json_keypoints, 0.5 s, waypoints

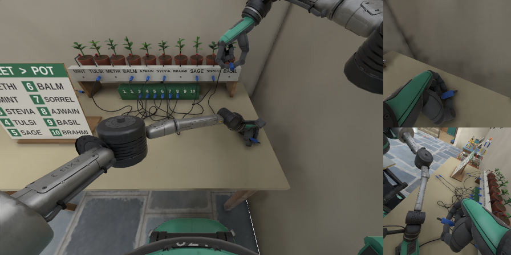R 568 -129 278, -29 -12 -95, -3 99 -11, 2, tips 18 34 106, 18 57 108, 6 45 63, -10 43 56, -22 42 51. L 467 -278 -3, -33 -38 -86, -76 65 0, 14, tips 17 -26 106, 17 -68 108, 6 -43 74, -10 -40 66, -21 -39 60. Base. Head 0 43. Camera 135 1 491, 64 0 -77, 0 -100 0
{"right": {"points": [602.1, -114.6, 392.1, 568.1, -139.9, 279.2, 567.4, -117.7, 276.7], "thumb": [17.5, 33.7, 106.4], "index": [18.3, 57.4, 108.4], "middle": [6.5, 44.6, 62.8], "ring": [-10.5, 43.1, 55.8], "little": [-22.0, 41.9, 51.0]}, "left": {"points": [506.5, -231.7, 100.6, 454.4, -266.7, -3.0, 480.3, -288.9, -3.0], "thumb": [17.3, -26.4, 106.4], "index": [17.1, -67.7, 107.8], "middle": [6.0, -43.4, 74.4], "ring": [-9.7, -40.3, 66.1], "little": [-21.0, -39.0, 59.6]}, "base": [0.0, 0.0, 0.000], "head": [0.001, 0.750]}

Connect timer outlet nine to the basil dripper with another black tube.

{"right": {"points": [602.6, -115.2, 391.8, 568.6, -139.2, 278.8, 568.0, -119.3, 276.6], "thumb": [18.1, 39.4, 103.5], "index": [19.5, 50.9, 105.4], "middle": [6.5, 43.9, 63.3], "ring": [-10.7, 42.7, 55.8], "little": [-21.3, 41.0, 51.6]}, "left": {"points": [506.4, -231.7, 97.5, 457.0, -268.6, -6.3, 477.6, -286.2, -6.3], "thumb": [17.3, -31.4, 106.4], "index": [18.2, -61.7, 107.9], "middle": [6.0, -43.4, 74.6], "ring": [-9.7, -40.4, 65.8], "little": [-21.2, -39.4, 59.1]}, "base": [-0.2, -0.1, 0.000]}
